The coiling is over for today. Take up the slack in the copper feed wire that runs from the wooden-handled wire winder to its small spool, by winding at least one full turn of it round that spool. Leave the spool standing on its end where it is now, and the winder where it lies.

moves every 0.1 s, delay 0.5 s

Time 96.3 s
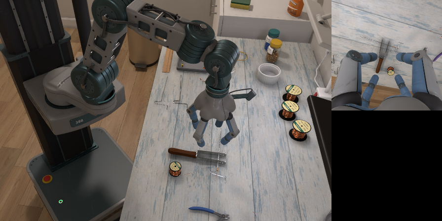C544 R532681413500600500440500420074t500454657i546500657m500546658r454500657e468600442

done
